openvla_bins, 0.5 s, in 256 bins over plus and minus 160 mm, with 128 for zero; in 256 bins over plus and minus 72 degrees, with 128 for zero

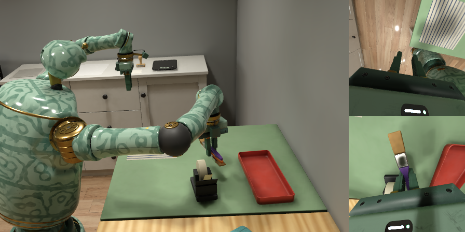R 132 129 1301, 7 91 40, 93 -20 30, 11. L -201 -132 1615, 6 91 41, 0 41 -91, 27. Base. Camera 738, -5 -91 -41

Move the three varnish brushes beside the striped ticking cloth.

51 105 188 125 84 109 0 128 128 128 128 128 128 62 128 128 128
